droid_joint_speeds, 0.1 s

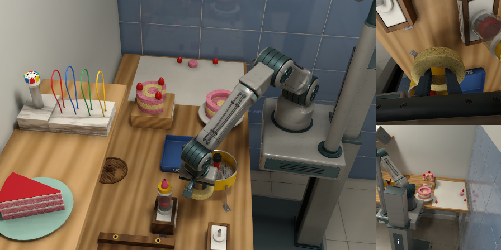R joints -64 45 -9 78 -3 75 153, 373 444 1010, -4 -34 -94, 99 -10 0, 24. Torso joints 581. Base. Camera 295 1381 2095, 10 -74 -66, -99 -16 3

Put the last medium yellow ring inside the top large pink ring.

[0.06, -0.58, -0.08, 0.73, -0.09, -0.17, -0.14, 0.77, 0.000, 0.000, 0.000, 0.01]
